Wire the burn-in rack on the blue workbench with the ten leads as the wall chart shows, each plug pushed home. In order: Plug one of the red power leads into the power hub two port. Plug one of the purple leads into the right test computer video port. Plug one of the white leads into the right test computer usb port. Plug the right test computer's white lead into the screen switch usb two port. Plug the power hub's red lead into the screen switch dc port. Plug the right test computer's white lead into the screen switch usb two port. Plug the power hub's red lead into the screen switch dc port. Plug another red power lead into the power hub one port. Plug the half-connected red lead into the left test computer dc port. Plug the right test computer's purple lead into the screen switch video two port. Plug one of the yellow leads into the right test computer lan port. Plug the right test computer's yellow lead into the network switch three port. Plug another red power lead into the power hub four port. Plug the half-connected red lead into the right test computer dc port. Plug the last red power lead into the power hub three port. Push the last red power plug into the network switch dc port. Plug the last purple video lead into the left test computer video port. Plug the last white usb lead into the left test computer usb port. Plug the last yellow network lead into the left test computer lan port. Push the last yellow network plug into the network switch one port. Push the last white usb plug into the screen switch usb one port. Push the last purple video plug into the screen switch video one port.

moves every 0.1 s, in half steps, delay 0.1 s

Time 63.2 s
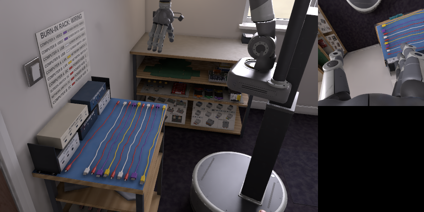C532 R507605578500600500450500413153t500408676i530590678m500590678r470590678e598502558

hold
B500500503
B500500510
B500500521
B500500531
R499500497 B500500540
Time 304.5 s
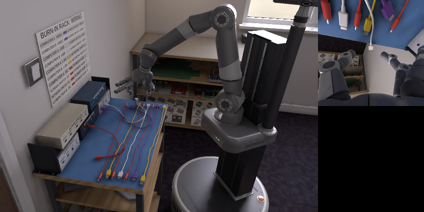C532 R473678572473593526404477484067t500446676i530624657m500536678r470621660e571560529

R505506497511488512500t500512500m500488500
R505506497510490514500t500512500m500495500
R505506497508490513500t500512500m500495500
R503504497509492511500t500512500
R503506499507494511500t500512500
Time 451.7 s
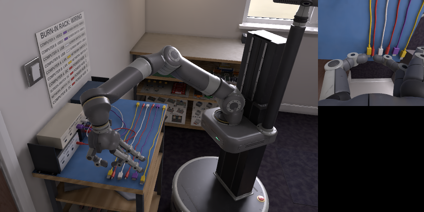C532 R458678426510599499599490491012t500480657i530622660m500515659r470624657e511601505

Ri500502498
Ri500503497
Rm500501500
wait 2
R494494519500504506500e503490522
R486488537502508513500e510478539
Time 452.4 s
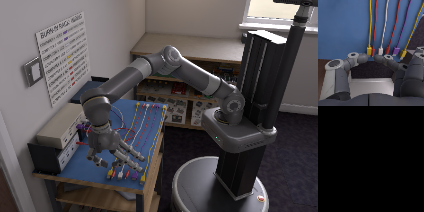C532 R457678428507600499599493488014t500480658i530622659m500517660r470625657e511600507

R484486543502510513500
R487488534501508511500
R493494521502504507500
hold
hold
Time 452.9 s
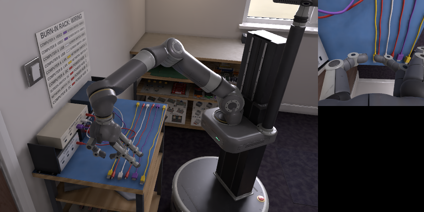C532 R455675434500600500599500484014t500480658i530622659m500517660r470625657e514595513

hold
R500500500m500491503
hold
Rm500491503
Rm500498504
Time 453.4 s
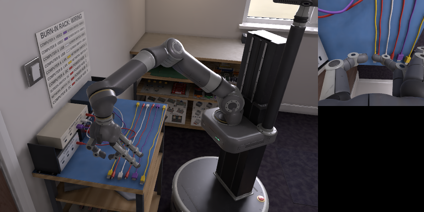C532 R455676434500600500599500484006t500480658i530623659m500510663r470625657e514595513

Rm500502505
Rm500504505
Rm500505505
Rm500505505
Rm500505505
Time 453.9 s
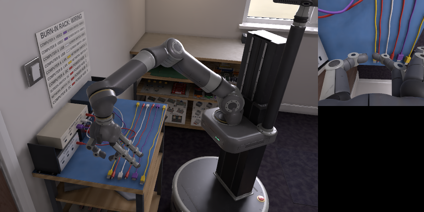C532 R455676434500600500599500484011t500480658i530623659m500515671r470625657e514595513

Rm500505505
Rm500505505
Rm500504504
R500502500m500503502
R503512503
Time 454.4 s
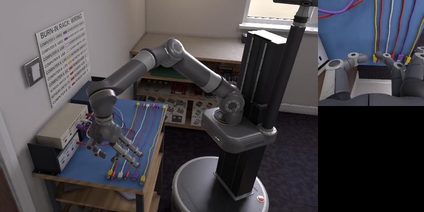C532 R455676434500600500599500484019t500480658i530623659m500522678r470625657e514595513

R507524504
R507528504
R508526503
R504522501
R502518501
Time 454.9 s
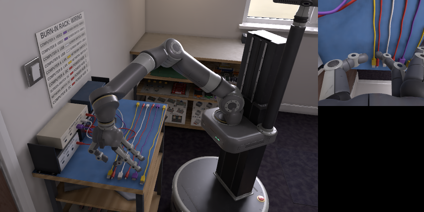C532 R456683435500600500599500484019t500480659i530623659m500523678r470625657e513597514

R499510502
hold
hold
hold
hold
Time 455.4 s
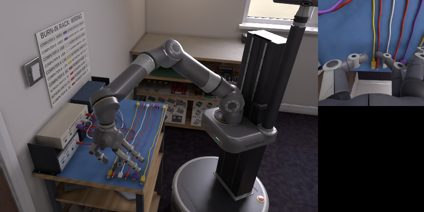C532 R457683435500600500599500484019t500480658i530623659m500522678r470625657e512597515

hold
hold
hold
hold
hold
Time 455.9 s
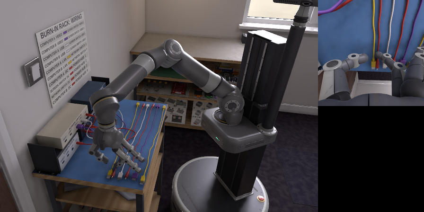C532 R457683435500600500599500484019t500480658i530623659m500522678r470625657e512597515

hold
hold
hold
hold
hold
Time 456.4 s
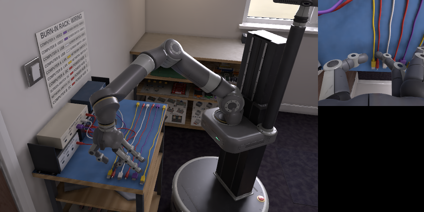C532 R457683435500600500599500484019t500480658i530623659m500522678r470625657e512597515

hold
R496500501
R491498501
R487500502
R484500503
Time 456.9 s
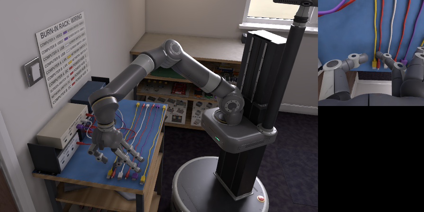C532 R455683436500600500599500484020t500480658i530623659m500523678r470625657e512597514

R482502503
R480500504
R480500504
R482500503
R489500501
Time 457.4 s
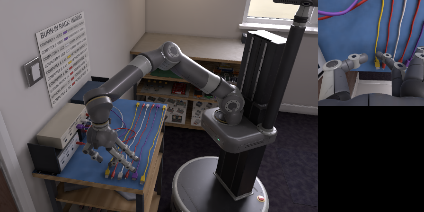C532 R449684436500600500599500484020t500480658i530623659m500523678r470625657e511600513

hold
hold
hold
R503486499t500484501i500502498m500515487
R506474494499500497500t500489500m500511482
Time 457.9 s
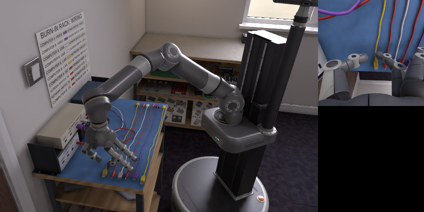C532 R450681436500600500599500484031t500474658i530623659m500528671r470625657e511599512

R512476477499498491500
R516486459498496487500m500498493
R514494456498494487500t500499500m500492498e489526465
R513496468499496491500t500501501m500487499e490522473
R505498485499498496500t500503501m500488499
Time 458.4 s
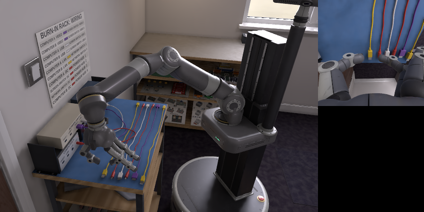C532 R453678428509600499599491487032t500470657i530622659m500525660r470625657e509603505

R502498494t500507501m500495500
Rt500505500m500496500
Rt500500499m500497499
Rt500507496i500499500m500485492r500497503
Rt500504500i500503497m500499500r500499500
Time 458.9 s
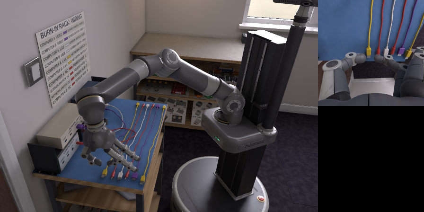C532 R453678427510600499599490488016t500475657i530621660m500514658r470624657e509604504

Rt500504501m500503502r500500499
Rt500500501i500505495m500503503r500502498
Rt500502501i500505496m500503502
Rm500502501
R501500498t500498501m500506501
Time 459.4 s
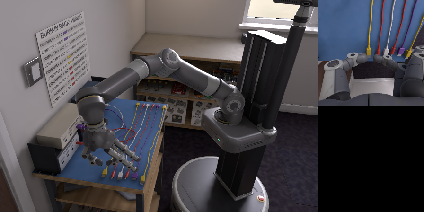C532 R453678427510600499599490488014t500480658i530622660m500516660r470625657e509604504

R498500480500498500500t500497500
R496500463501496498500m500504500
R494502460500496500500t500498500
R496500469500496500500
R497498482
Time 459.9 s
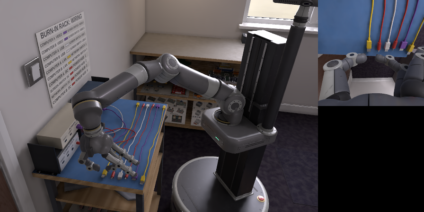C532 R452678419511599499599489491022t500477658i530623659m500521660r470625657e509608495

Ri500502498
hold
hold
Ri500503497
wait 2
R503508522t500502499i500502498m500497499
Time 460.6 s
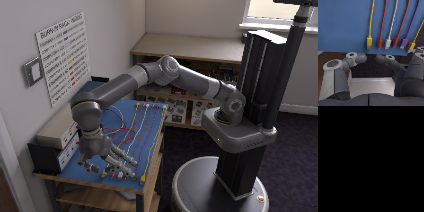C532 R452678418511599499599489491022t500476658i530623659m500522660r470625657e509608494

R504516544500502500500t500507497i500499500m500488495r500495504
R503518556499504502500t500502499i500502498m500497498r500500501
R503520554500504500500t500508497i500501499m500489495r500496504
R503522554500504500500t500500502i500506495m500503503r500503498
R503526549t500502500i500504497m500496500r500499501e496496551
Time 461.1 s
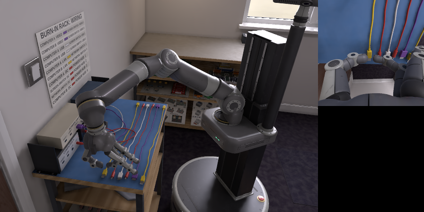C532 R453684432510600499599490488007t500482656i530620661m500512657r470623659e509603509

R504530531t500498502i500505496m500506504r500502498
R503530511m500504502
R499518502r500504496
R500506500
R500504500501502498500i500502498
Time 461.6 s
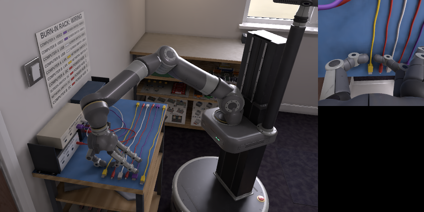C532 R454689436510600499599490488012t500482657i530623659m500517660r470622660e508604513

Rr500504496
Rt500498502
Rt500503502i500502498m500496500r500503497
Rt500504501m500495500
Rm500495500
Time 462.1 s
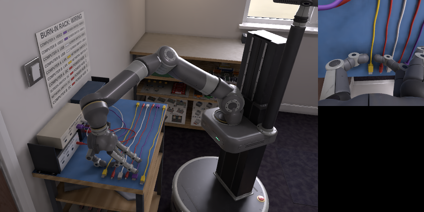C532 R453689436510600499599490487008t500483657i530622659m500515660r470621660e507604513

Rt500504501m500495500
Rt500503501m500495500
Rt500503501m500495500
Rt500504501m500495500
Rt500504500m500494499
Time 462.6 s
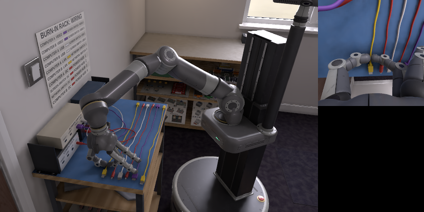C532 R453689436510600499599490487000t500487658i530622660m500509661r470621660e507604513

Rt500504500m500494499
Rt500501499m500497498
Rt500503498i500501499m500494496r500502498
Rt500505497i500497502m500491494r500498501
R504502501t500506497i500493505m500490494r500494505
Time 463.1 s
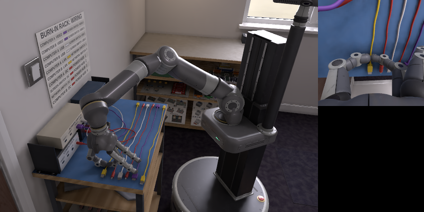C532 R453689436510600499599490487000t500487658i530620661m500508661r470619662e507604513

R502484501i500492506r500493505
R499464496i500495504r500493505
R499462470499502497500i500498501r500495504
R499476447500506494500r500493504
R495506439500504494500
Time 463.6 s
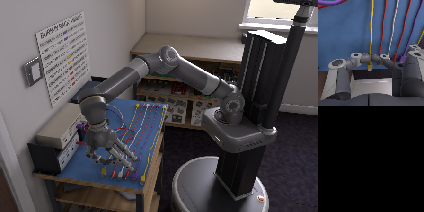C532 R453682430513599498598487485000t500487658i530605672m500508661r470609669e508604507

R494526448i500503498r500495503
R494526460r500494503
R494516468i500504497r500494503
R497508484
R499502496r500496502
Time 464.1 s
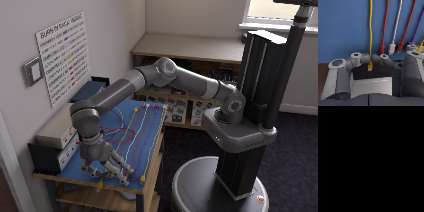C532 R452687420514599498598486484000t500487658i530604673m500508661r470600674e506611496

R500500500r500496502
hold
Rr500497501
hold
hold
Rt500504498i500506496m500492495r500503499
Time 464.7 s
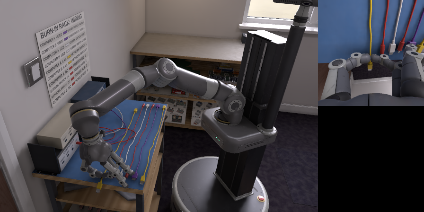C532 R452687420514599498598486484000t500487658i530603673m500508661r470595676e506611496

Rt500500499i500516489m500499497r500514492
Rt500495500i500517488m500507499r500521488
Rt500493500i500519484m500509499r500521487
Ri500511490m500509500r500518487
Rm500505500
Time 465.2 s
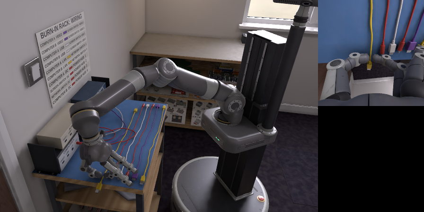C532 R452687420514599498598486484011t500482658i530622659m500516660r470619662e506611496

hold
hold
R500488500
R501468498
R499454485502500507500
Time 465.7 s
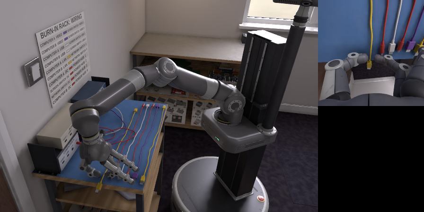C532 R452684420514599498598486484014t500480658i530624657m500518660r470624657e507610496

R496452463503500516500e516486470
R494458454503502518500
R496470461503500516500
R496482475503500511500
hold
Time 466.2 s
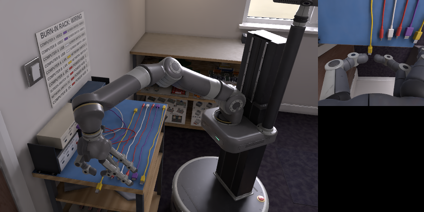C532 R450674410501600500599499484014t500480658i530624656m500518660r470625657e511607488

R498498499
hold
hold
Rt500497503m500503503
Rt500482515m500518514
Rt500459522m500544521
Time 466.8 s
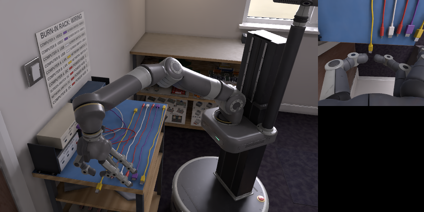C532 R450674410500600500599500484018t500479660i530624656m500520662r470625657e512607487

Rt500442516m500559515
Rt500447505m500552503
Rm500532497
Rt500480496m500514497
Rt500491497
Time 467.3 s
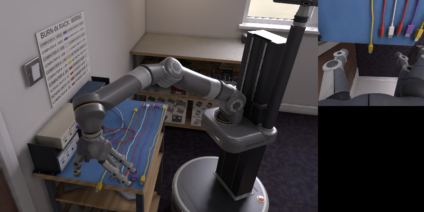C532 R450674410500600500599500484152t500414678i530624656m500589679r470625657e512607487

hold
R500500500498500499500t500507499m500492500
R499502502496500499500t500511499m500488500
R499502502494500498500t500510499m500489499
R499502502494498498500t500509499m500490499
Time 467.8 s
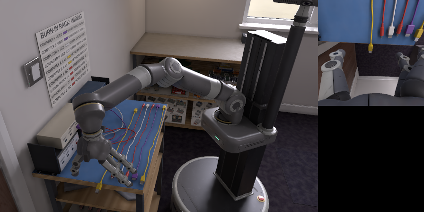C532 R450674410501600498599499484137t500418676i530624656m500579679r470625657e511607489

R499502502492498497500t500508500m500489500
R499504504491500497500t500507500m500488500
R499504504491500497500t500506500m500488500
R499504502489500496500t500507500m500489500
R497506501487500496500t500507500m500488500
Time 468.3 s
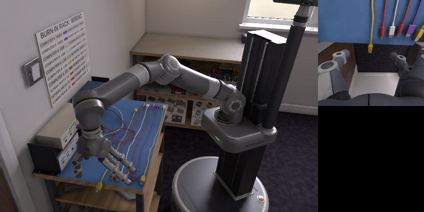C532 R450675411504599489599495485110t500428676i530624656m500562678r470625657e509607495

R496506505487498496500t500508499m500488500
R498506506487498496500t500509500m500488500
R499506504485500495500t500509500m500488500
R499506504485500495500t500509500m500488500
R498506506485500495500t500510500m500488500
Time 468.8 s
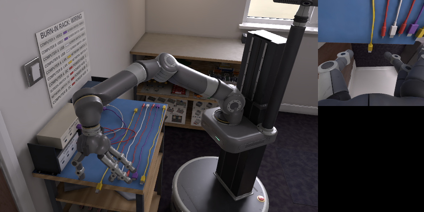C532 R449677411507597478598489486084t500439676i530624656m500545678r470625657e506609505

R499506504485500495500t500510500m500488500
R496506505487500496500t500509500m500488500
R497506503487500496500t500511500m500488500
R499506504487502496500t500512500m500495500
R499504504489502496500t500512500m500495500
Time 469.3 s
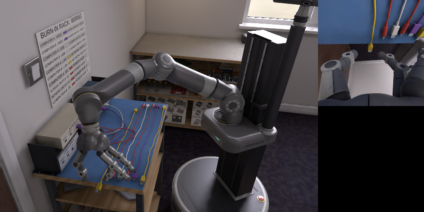C532 R449679412512593466598483488052t500453676i530624656m500527678r470625657e503611513

R499504504489500496500t500512500m500496500
R499504502491500497500t500513500
R497504503492500497500t500513500
R499502502492500497500t500504499i500499501m500493498
R499504502494502498500t500513496i500497503m500479492r500497503
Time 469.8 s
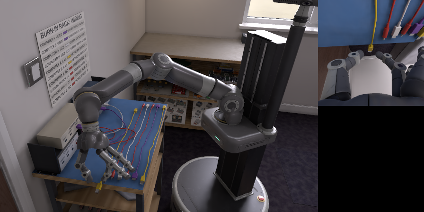C532 R449680413514589457597480489030t500470676i530624656m500523678r470625657e502614519

R499502502494502498500t500504499i500500501m500497499r500500499
R500502500t500511497i500497503m500491497r500498502e494514511
R499502502498500499500t500499501i500501499m500513504r500502498e496512507
R500500500498500499500e499504504
R500498500t500496502
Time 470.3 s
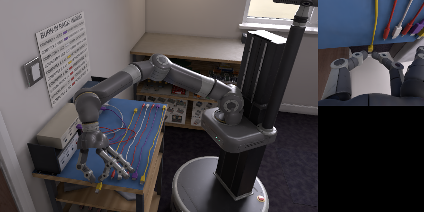C532 R448680413515588454597478489015t500478674i530623659m500516676r470624658e501616521

Rr500503497
hold
hold
R504514501497498503500
R508528501493498508500
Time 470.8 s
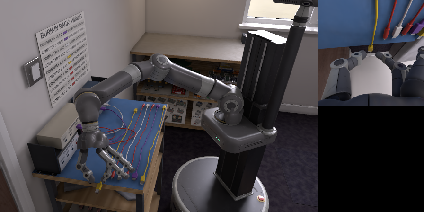C532 R449681413514587453597479490025t500475676i530624657m500523678r470622660e501617522

R508532501492498510500
R508526501493498508500
R504516501494498504500
R501508503
hold
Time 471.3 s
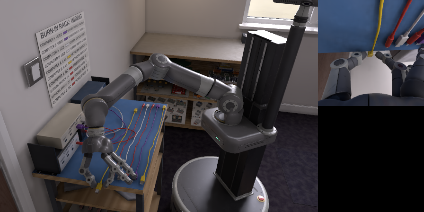C532 R450686412509585449599485493025t500475676i530624657m500523678r470622659e501618528

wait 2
Rt500504500m500496500r500503497
hold
Rt500505500m500496500
Rt500505500m500496500
Rt500505500m500496500
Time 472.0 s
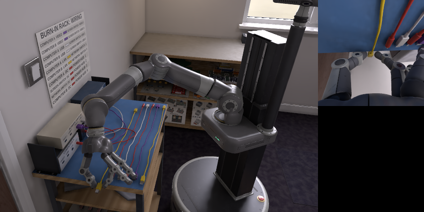C532 R450687412509585449599485493019t500477676i530624657m500519678r470621660e501618528

Rt500506499m500496500
Rt500506499m500496500
Rt500506499m500499500
Rt500508497i500499501m500490496r500503497
Rt500521490i500495505m500470484r500499500
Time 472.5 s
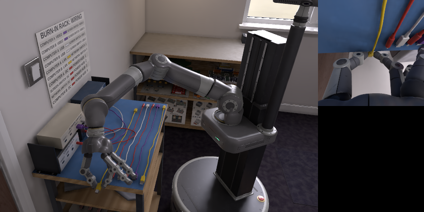C532 R450687412509585448599485493013t500480677i530624657m500516678r470621660e501618528

Rt500533481i500493506m500454469r500496503
Rt500536479i500493506m500451466r500494505
Ri500492506r500495504
Ri500492506r500496503
Ri500492506r500496502
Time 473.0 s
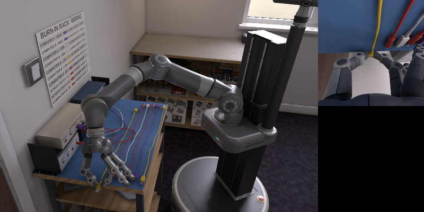C532 R450687412510585448599485493008t500482675i530615665m500513676r470612667e501618528

Ri500492505r500497502
Ri500492505r500498501
Ri500513490r500512490
Ri500520485r500515489
Ri500519485r500516487
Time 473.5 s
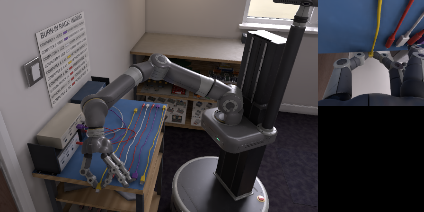C532 R450687412510585448598484493008t500482675i530615665m500513676r470614666e501618528

hold
Ri500502498
Ri500499501
hold
hold
hold
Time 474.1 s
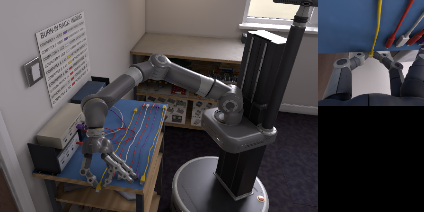C532 R450687412510585448599484493008t500482675i530625656m500513676r470626656e501618528

hold
R500476506504502501500
R501450509503502503500
R503424511503500505500
R501414517504500506500
R501414540e529458528
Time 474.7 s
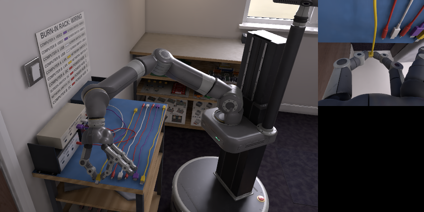C532 R450672415506587451599488492008t500483675i530625656m500514676r470626656e505609528

R504422571499504502500
R505448599497518501500
R509472613499534502500
R511490620500542500500
R512498622500546500500
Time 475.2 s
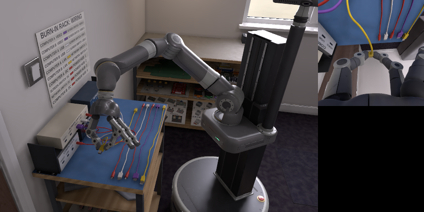C532 R452660445490586451593491465008t500483675i530625656m500514676r470626656e520596552

R512500624500548500500e593452581
R512500624500548500500e596454566
R510500621502548501500e600452548
R510500621502548501500
R510500621502548501500
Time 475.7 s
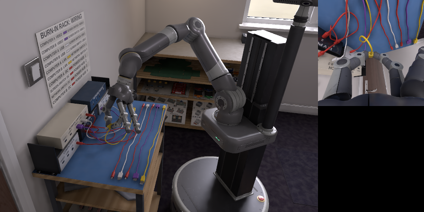C532 R454660476469586459571492430008t500483675i530625656m500514676r470626656e548582569

R510502621503548499500
R511500620503548499500
R509500619502550501500
R508500621502550501500
R510500617503548499500
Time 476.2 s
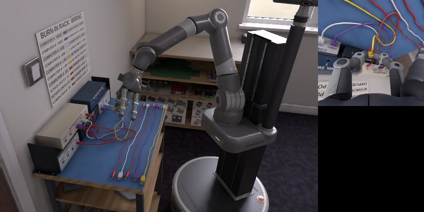C532 R457660514453586481526492404008t500483675i530625656m500514676r470626656e573572567

R508502597503538499500
R504502571504528499500e523506514
R504502558504524499500e506538565
R502500558502524501500e501556587
R498508558502520507500e498570594
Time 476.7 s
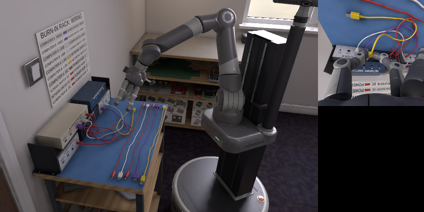C532 R458660532450586494501493400008t500483675i530625656m500514676r470626656e580577576

R492518554502514513500e497586598
R489520553503510516500e497600598
R485526552503510518500e496604587
R473540550503506522500e496594568
R465554543507502523500e492578548
